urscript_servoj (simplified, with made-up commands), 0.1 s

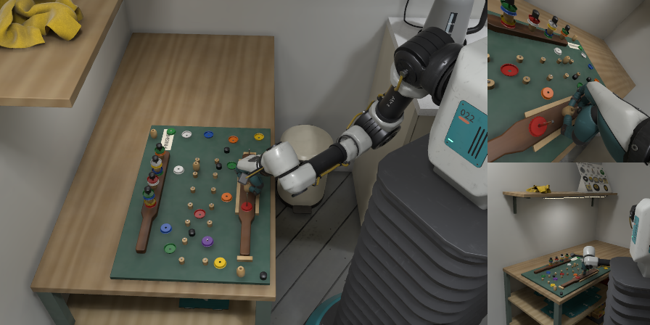R joints -17 22 111 -17 -93 90, 281 -428 40, 0 -1 -100, 10 -100 1, 7, tips 16 31 106, 18 62 108, 6 45 63, -10 43 56, -22 42 51. Torso joints 441. Base. Camera 769 324 1048, -37 -60 -71, -85 53 0
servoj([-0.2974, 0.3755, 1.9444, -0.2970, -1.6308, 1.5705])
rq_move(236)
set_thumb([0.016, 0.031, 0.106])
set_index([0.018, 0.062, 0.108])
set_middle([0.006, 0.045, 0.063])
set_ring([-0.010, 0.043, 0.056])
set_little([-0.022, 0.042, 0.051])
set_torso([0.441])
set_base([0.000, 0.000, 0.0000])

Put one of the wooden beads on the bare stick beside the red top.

servoj([-0.2980, 0.3757, 1.9436, -0.2972, -1.6290, 1.5715])
rq_move(255)
set_thumb([0.016, 0.035, 0.104])
set_index([0.019, 0.054, 0.104])
set_ring([-0.010, 0.043, 0.055])
